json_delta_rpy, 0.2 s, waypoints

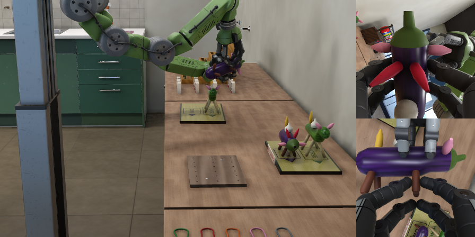R 630 40 313, 14 32 -93, 89 36 26, 9, tips 18 -11 146, 18 13 146, -18 8 146, -18 -6 146. L 619 97 286, 19 -94 27, -36 19 91, 39, tips 19 20 144, 18 -35 148, -18 -37 148, -18 22 143. Base. Camera 357 -1936 646, 3 96 -27, 100 -3 0

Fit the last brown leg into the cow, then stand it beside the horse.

{"right": {"position": {"x": -0.2, "y": -0.7, "z": 0.5}, "rotation": {"roll": -0.2, "pitch": 0.0, "yaw": -0.1}, "grip": 0.11, "thumb": {"thumb_x": 0.0, "thumb_y": -3.5, "thumb_z": 0.0}, "index": {"index_x": 0.0, "index_y": 4.0, "index_z": 0.0}, "middle": {"middle_x": 0.0, "middle_y": 4.5, "middle_z": 0.0}, "ring": {"ring_x": 0.0, "ring_y": -4.5, "ring_z": 0.0}}, "left": {"position": {"x": -0.2, "y": -1.4, "z": 1.4}, "rotation": {"roll": -0.1, "pitch": -0.8, "yaw": -0.2}, "grip": 0.19, "thumb": {"thumb_x": 0.6, "thumb_y": -18.8, "thumb_z": -8.4}, "index": {"index_x": -1.0, "index_y": 38.0, "index_z": -12.3}, "middle": {"middle_x": -1.0, "middle_y": 39.0, "middle_z": -12.2}, "ring": {"ring_x": -1.0, "ring_y": -30.2, "ring_z": -14.2}}, "base": {"forward": 0.0, "left": -0.1, "turn_left": 0.0}}
